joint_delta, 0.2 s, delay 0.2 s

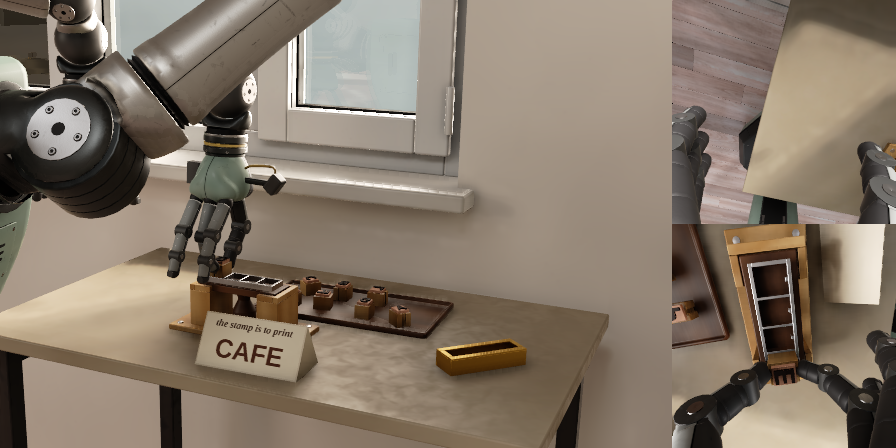R joints -32 136 37 128 -61 29 -4, 413 -262 98, -6 3 -100, -97 24 6, 20, tips 0 -20 144, 23 77 145, 0 18 146, -23 79 145. L joints 128 4 -117 86 -69 39 -100, 538 -1 151, 0 0 -100, 0 -100 0, 126, tips 0 76 145, 23 -74 147, 0 -74 147, -23 -74 147. Torso joints 565. Camera -778 -679 461, 95 20 -24, 22 -98 2

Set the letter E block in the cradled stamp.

R498501499500501498500485t500504498i500500500m500494498r500500500
